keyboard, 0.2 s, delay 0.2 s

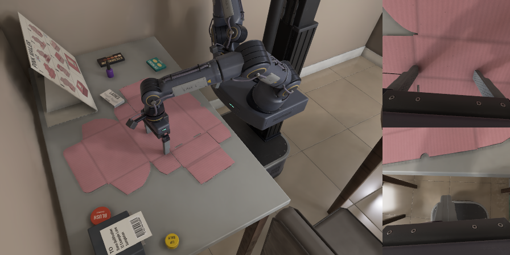R 113 774 954, -32 88 -35, -59 11 80, 0. L -116 785 654, -1 100 -1, -59 0 81, 110. Base. Camera 800, 1 74 67, 100 -1 0

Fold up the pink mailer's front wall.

L> d24 w12
